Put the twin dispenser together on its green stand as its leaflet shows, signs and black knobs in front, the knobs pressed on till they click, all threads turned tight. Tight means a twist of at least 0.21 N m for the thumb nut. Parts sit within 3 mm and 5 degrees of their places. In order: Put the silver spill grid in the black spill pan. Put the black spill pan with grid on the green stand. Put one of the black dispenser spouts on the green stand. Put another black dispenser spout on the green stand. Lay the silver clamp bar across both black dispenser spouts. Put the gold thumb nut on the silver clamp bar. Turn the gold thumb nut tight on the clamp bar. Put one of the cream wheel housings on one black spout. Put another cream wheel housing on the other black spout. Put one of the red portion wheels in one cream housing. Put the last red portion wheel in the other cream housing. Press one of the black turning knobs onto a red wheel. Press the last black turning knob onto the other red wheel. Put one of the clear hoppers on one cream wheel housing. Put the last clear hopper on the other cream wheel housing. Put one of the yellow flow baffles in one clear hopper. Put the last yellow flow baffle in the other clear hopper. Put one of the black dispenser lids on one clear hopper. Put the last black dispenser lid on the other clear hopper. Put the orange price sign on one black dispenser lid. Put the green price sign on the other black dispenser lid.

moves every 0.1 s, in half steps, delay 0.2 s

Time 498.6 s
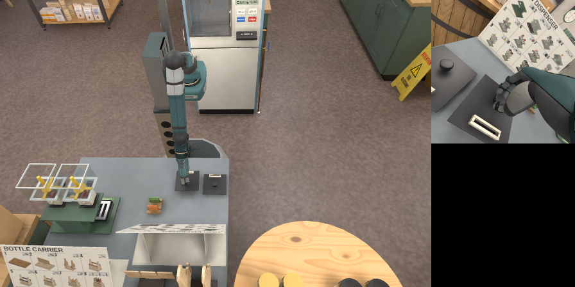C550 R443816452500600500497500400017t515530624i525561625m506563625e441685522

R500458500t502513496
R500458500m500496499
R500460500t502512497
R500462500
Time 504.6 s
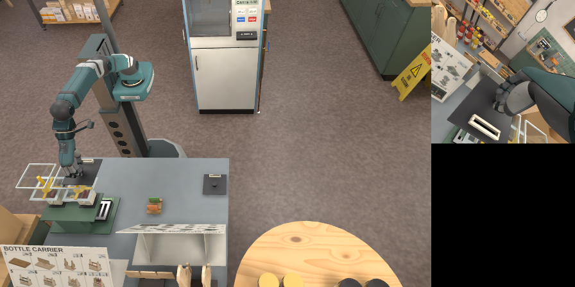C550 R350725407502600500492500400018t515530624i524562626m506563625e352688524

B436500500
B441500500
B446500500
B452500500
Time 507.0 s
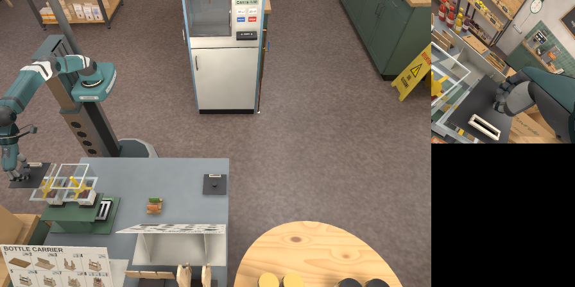C550 R296731409503600500493500400018t515530624i524562626m506563625e296688526

hold
hold
R500500500
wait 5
R502498501
hold
hold
Rt501511497
hold
R500500503
R505500507
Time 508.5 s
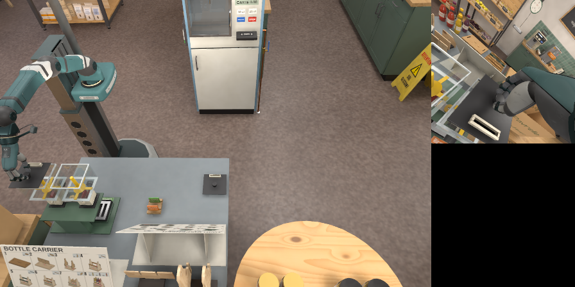C550 R296731409503600500493500400018t515530624i524562626m506563625e296688526

R511502509
R514502512
R514504512501500498500
hold
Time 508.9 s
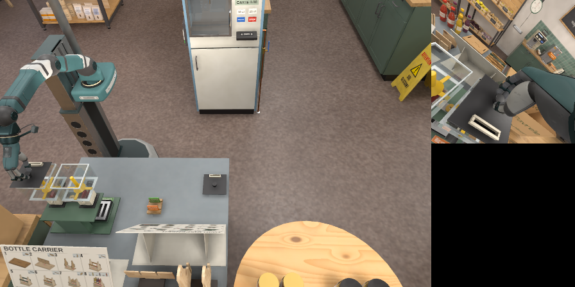C550 R297732410503600500493500400018t515530624i524562626m506563625e296686527

R503502503
R500508500
R500512500
R500512500
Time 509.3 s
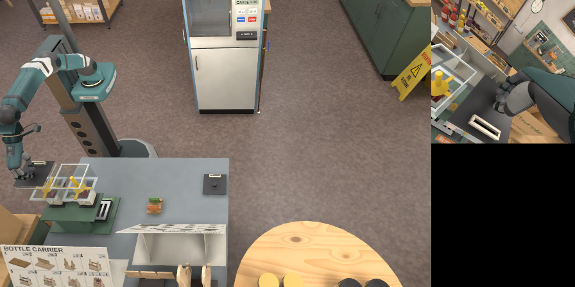C550 R299733411504600501493501400018t515530624i524562626m506563625e297684529

R498510499
hold
hold
hold
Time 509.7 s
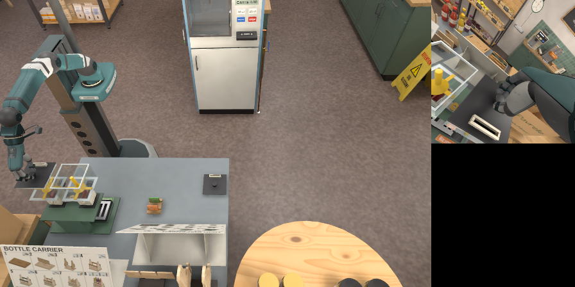C550 R299735411504600501493501400018t515530624i524562626m506563625e297684529

Rt501505499i499496499m500498499
Rt500499500i500499500m500499500
Rt500498500i500502500m500502500
Rt500496500i500504500m500505500
Rt500492500i500512500m500511500
Ri500510500m500508500
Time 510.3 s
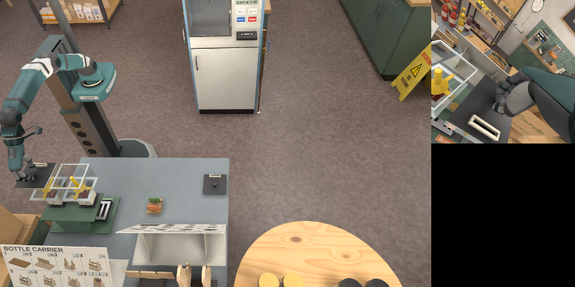C550 R299735411503600501493501400022t515527625i524563626m506564625e297685529

Rt500496500
Ri500501500
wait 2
R501484508t500499500i500501500m500502500
R503454521500498500500
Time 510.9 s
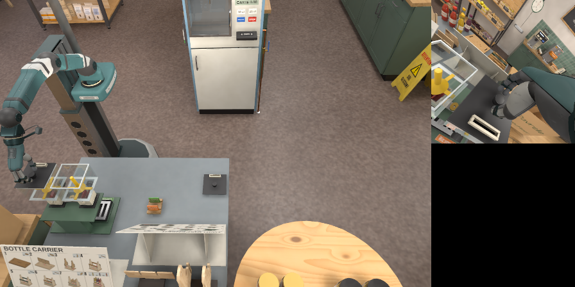C550 R299735411503600501493501400038t515520625i524573626m506573625e297685529

R509444548499498502500
R515464580499496502500
R519486602500494503500
R521496609502494501500
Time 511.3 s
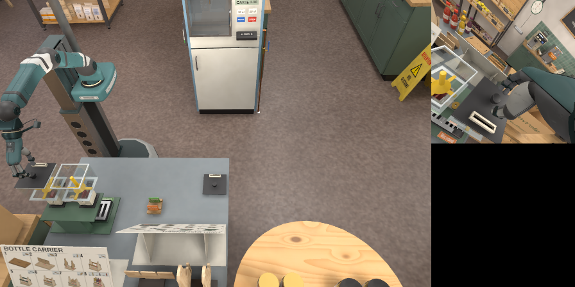C550 R299728416503600500494500400040t515520625i524574626m506575625e297679533

R521516604502494501500
R520542592502494501500
R517570571
R514592547502496501500
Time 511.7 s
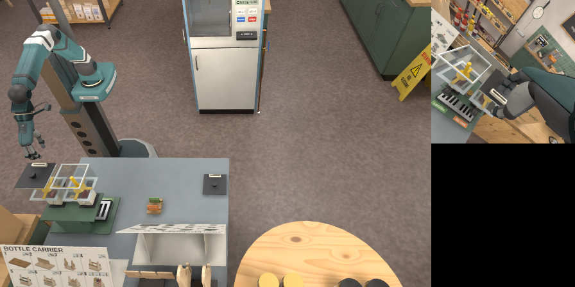C550 R303728437502600500498500400040t515520625i524574626m506575625e298662553

R512606529
R510610519502498501500
R510608516502498501500
R510610516
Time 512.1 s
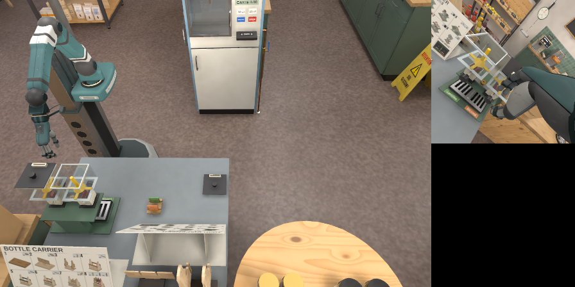C550 R306745448501600500501500400040t515519625i524574626m506575625e299659559

R510610516500498500500
R508608518499496502500
R510608519
R510608519500498500500
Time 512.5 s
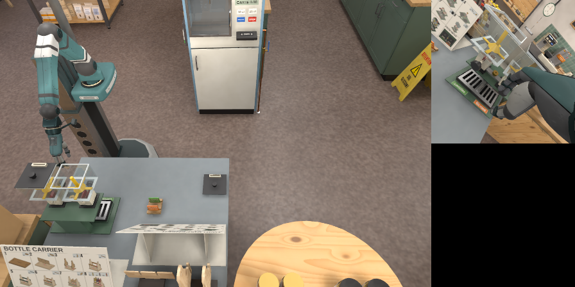C550 R308768452501600500503500400040t515519625i524574626m506575625e300664552

R510608516500498500500
R510608516
R510610516499496502500
R508610518
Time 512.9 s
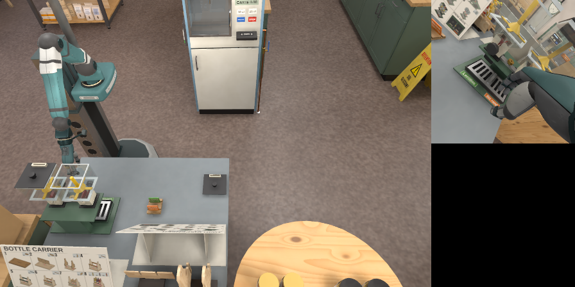C550 R310790455500600500505500400040t515519625i524574626m506575625e301671541

R508584515
R503542508500500500500
R500510503
hold
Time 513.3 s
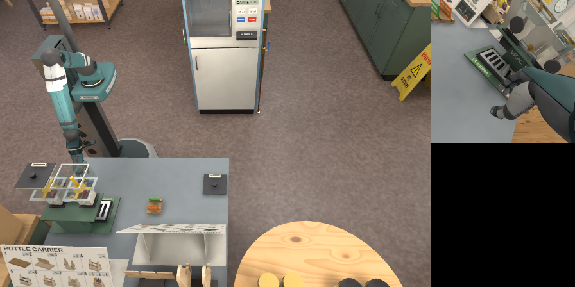C550 R311812459500600500507500400040t515519625i524574626m506575625e303682531

hold
B501500500
B506500500
B513500500
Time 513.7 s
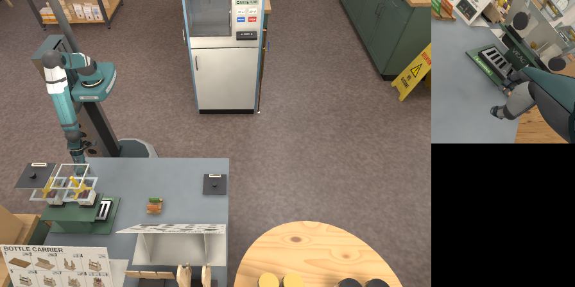C550 R311813459500600500507500400040t515519625i524574626m506575625e303683530

B520500499
B527500499
B534500499
B540500499
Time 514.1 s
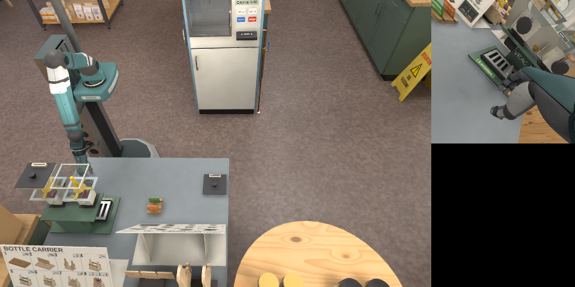C550 R316813459500600500507500400040t515519625i524574626m506575625e307683530

B546500499
B551500499
B556500499
B561500498
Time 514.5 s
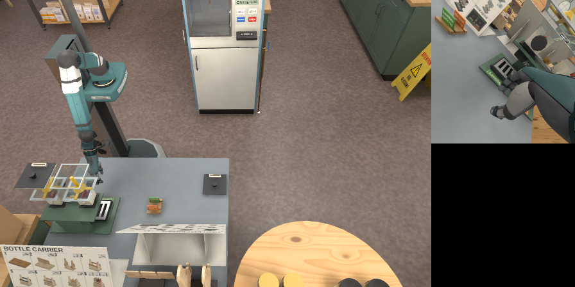C550 R331813458500600500507500400040t515519625i524574626m506575625e323683529

B565500498
B569500498
B572500498
B574500498
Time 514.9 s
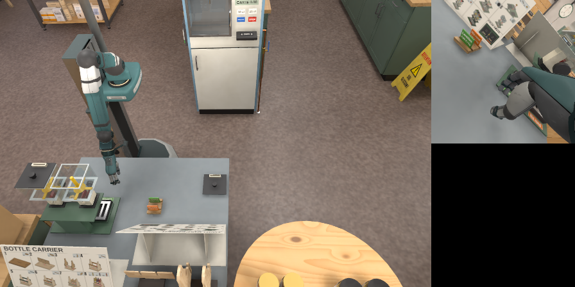C550 R355813457500600500506500400040t515519625i524574626m506575625e347683528

B576500498
B577500498
B577500498
B577500498
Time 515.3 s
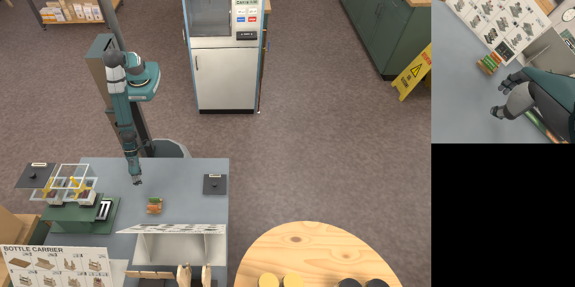C550 R385813455500600500506500400040t515519625i524574626m506575625e377683526

B576500498
B574500498
B572500498
B569500498
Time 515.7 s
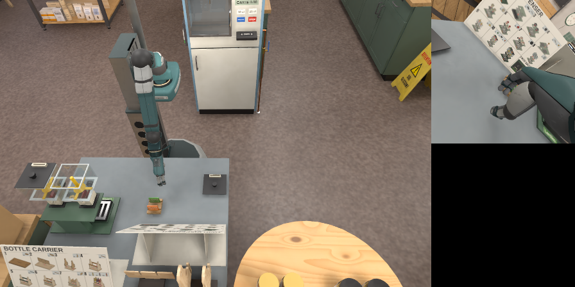C550 R416813454500600500505500400040t515519625i524574626m506575625e409683525

B565500498
B560500498
B556500498
B551500499
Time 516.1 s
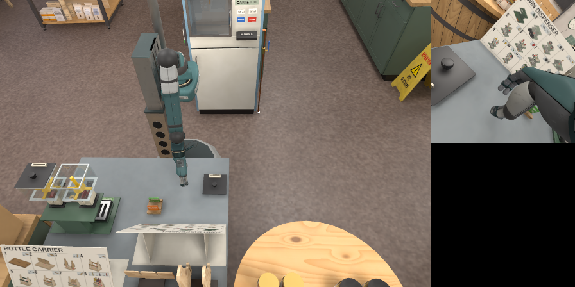C550 R444813452500600500505500400040t515519625i524574626m506575625e437683523

B546500499
B540500499
B533500499
B526500499
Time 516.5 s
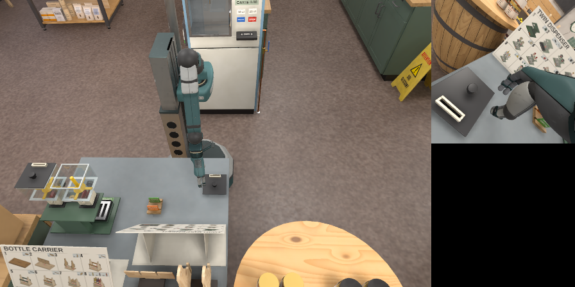C550 R465813450500600500504500400040t515519625i524574626m506575625e458683521

B519500500
B513500500
hold
hold
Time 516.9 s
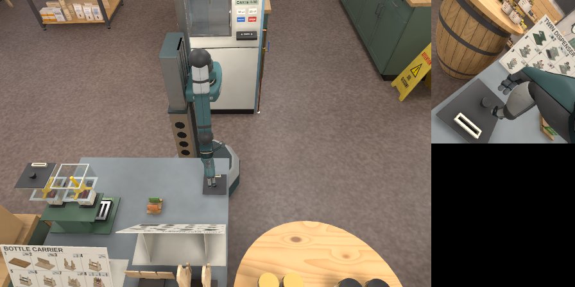C550 R476813450500600500504500400040t515519625i524574626m506575625e470683521

hold
R506514505500498500500 B500500500
R515526510
R511522509
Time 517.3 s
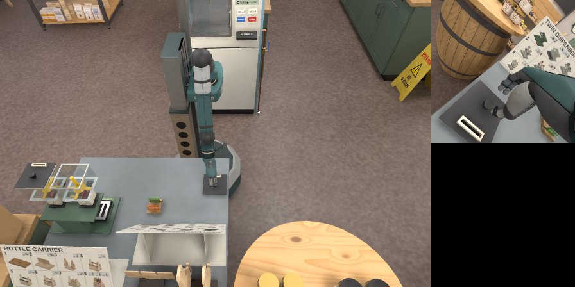C550 R477813449500600500504500400040t515519625i524574626m506575625e471683521

R505508504
hold
hold
R500500500500500500500
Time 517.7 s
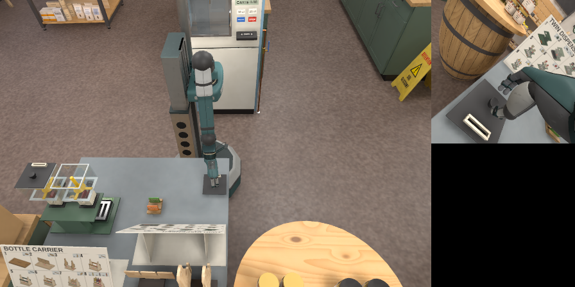C550 R479817451500600500505500400040t515519625i524574626m506575625e472685519

hold
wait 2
R497518500
R494534500
R494538500
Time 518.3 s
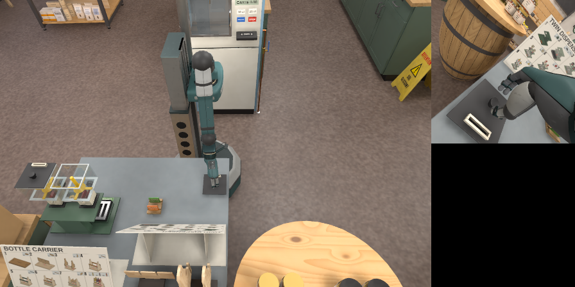C550 R479817451500600500505500400040t515519625i524574626m506575625e472685519

R498526499
R500512500
hold
hold
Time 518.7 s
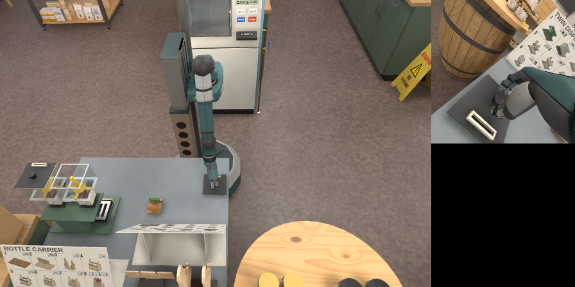C550 R479823451500600500505500400040t515519625i524574626m506575625e472690516

Rt500506500i500494500m500495500
R500500500
Rt500506500i500493500m500495500
Rt500505500i500493500m500495500
Rt500505500i500493500m500495500
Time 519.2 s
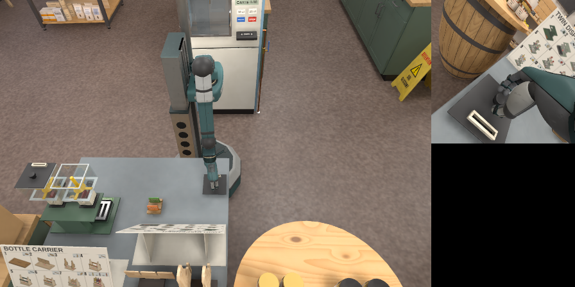C550 R479824451500600500505500400032t515524625i524570626m506571625e472690515

Rt500505500i500493500m500495500
Rt500505500i500498500m500495500
Rt500500499i499499499m500495500
R500500500500500500500t500503499i499495499m500499500
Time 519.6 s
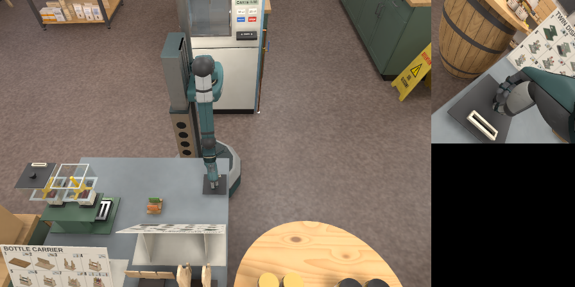C550 R479824451500600500505500400021t515528625i524563626m506566625e472690515

Rt501508498i499493498m500498499
Rt501512497i499493498m500498498
hold
hold
Rm500497499
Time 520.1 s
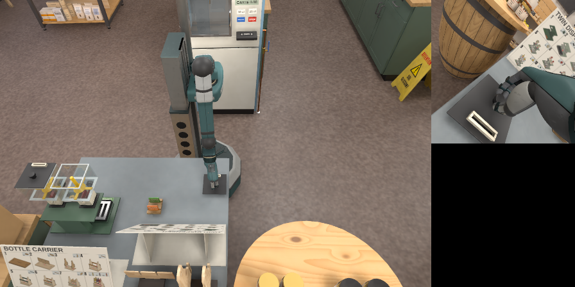C550 R479824451500600500505500400019t515529625i524561626m506563625e472690515

Ri499493498
R500496500
R498470499t502511497
R497440492
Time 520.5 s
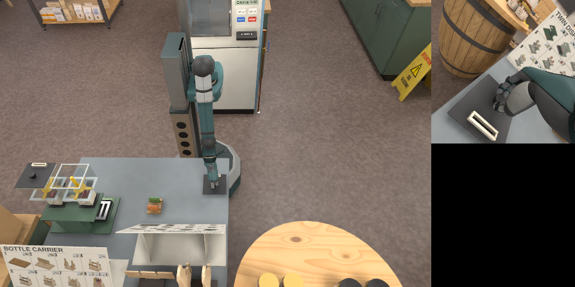C550 R479824451500600500505500400018t514529624i524561626m506564625e472691515

R494416476t502512497m500496498
R495406461i498492498m500495498
R494402449500502500500t502513497
R492402445
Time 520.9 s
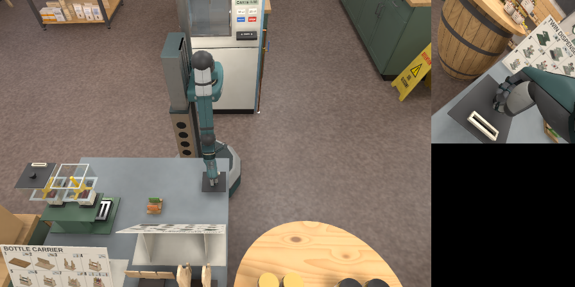C550 R478813449500600500505500400018t515530624i525561626m506564625e471684520

R492402445
R492400445
R492402445500502500500
R492402445
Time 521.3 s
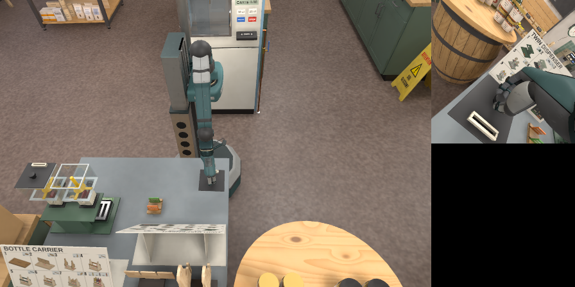C550 R477793438500600500504500400018t515530625i524561626m506564625e470676527

R492402445
R492402445
R492402445
R492402445497502500500
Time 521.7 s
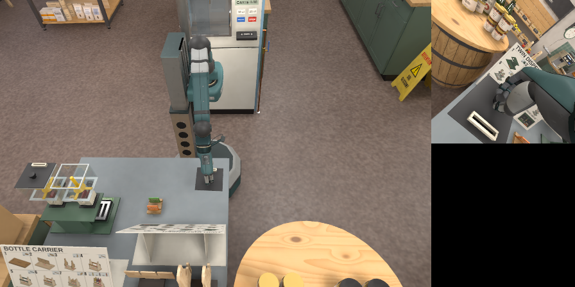C550 R475773427499600500503500400018t515530625i524561626m506564625e469673530

R494402447
R494402447
R494404444
R492402442
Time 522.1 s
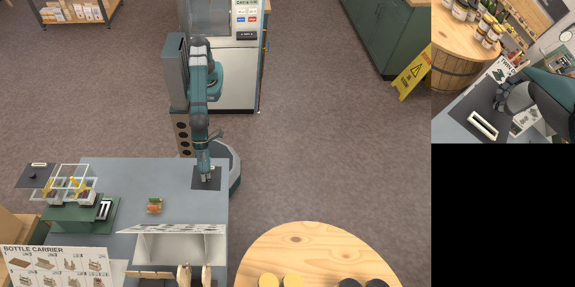C550 R474753415499600499502499400018t515530625i524561626m506564625e469674529

R492406445
R493410451
R497440468
R499474486
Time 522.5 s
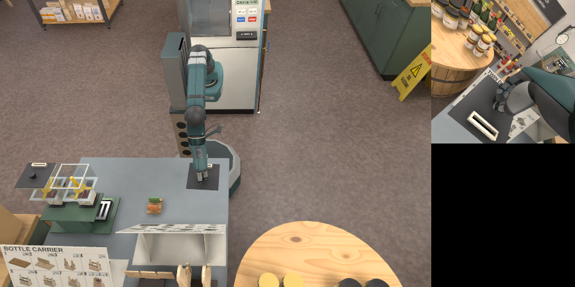C550 R472733404499600499502499400018t515530625i524561626m506564625e468682522

hold
hold
R500498500500500500500
B497500500
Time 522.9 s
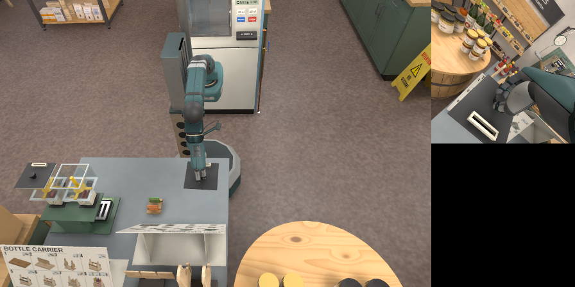C550 R472725400499600499502499400018t515530625i524561626m506564625e468689516

B491500500
B482500501
B474500501
B466500502
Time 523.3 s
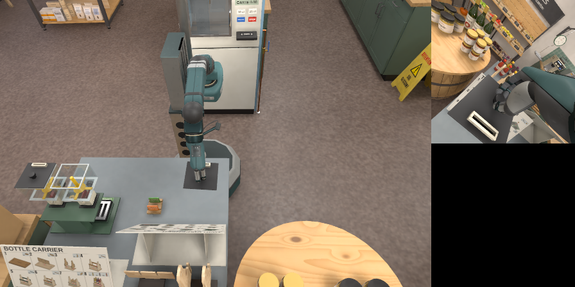C550 R472725400499600499502499400018t515530625i524561626m506564625e467689516

B459500502
B452500502
B446500502
B441500503
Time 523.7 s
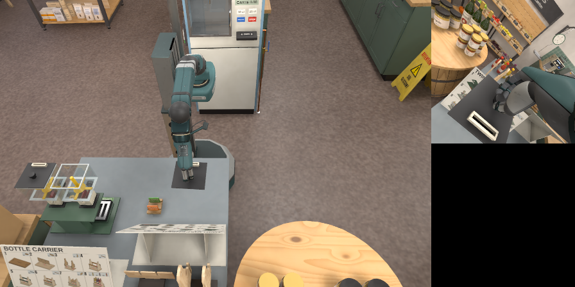C550 R458725401499600499502499400018t515530625i524561626m506564625e454689517

B436500503
B432500503
B429500503
B426500503
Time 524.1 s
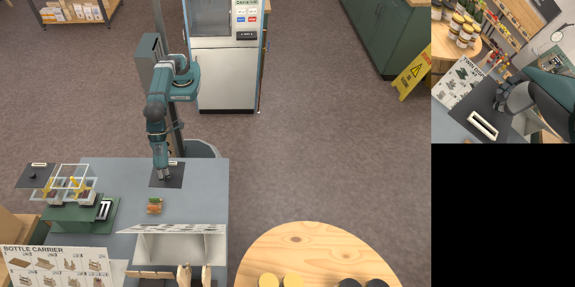C550 R439725402499600499502499400018t515530625i524561626m506564625e431689519

B425500503
B424500503
B425500503
B426500503
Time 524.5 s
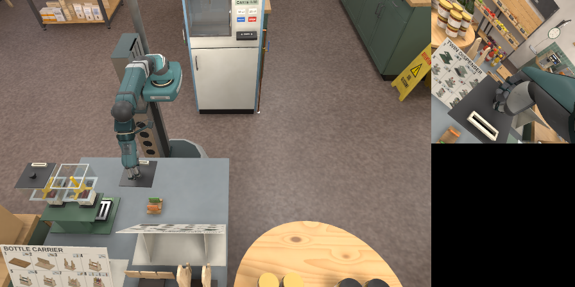C550 R411725404499600499503499400018t515530625i524561626m506564625e401689521

B428499503
B430499503
B434500502
B439500500
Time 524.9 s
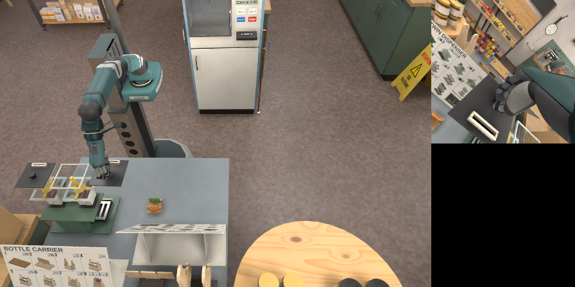C550 R378725406499600499504499400018t515530625i524561626m506564625e371689522

R502500501 B444500502
B450500502
B456500502
B463500502
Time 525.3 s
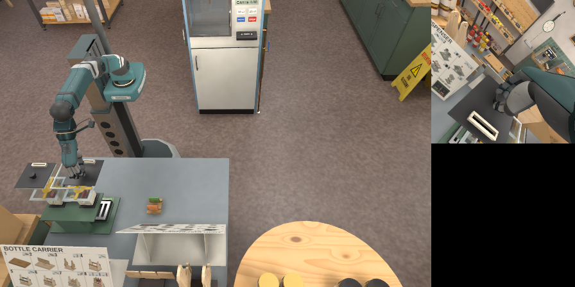C550 R353725407499600499505499400018t515530625i524561626m506564625e346689523

B470500502
B479500501
B486500500
hold
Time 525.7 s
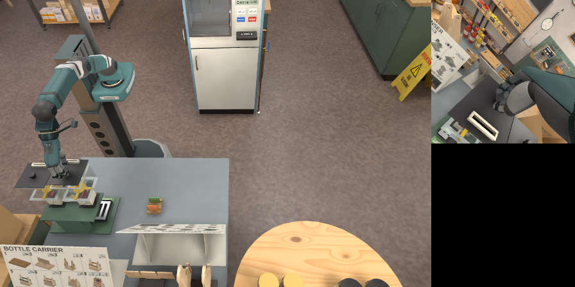C550 R338725408499600499505499400018t515530625i524561626m506564625e330689524

hold
hold
hold
hold
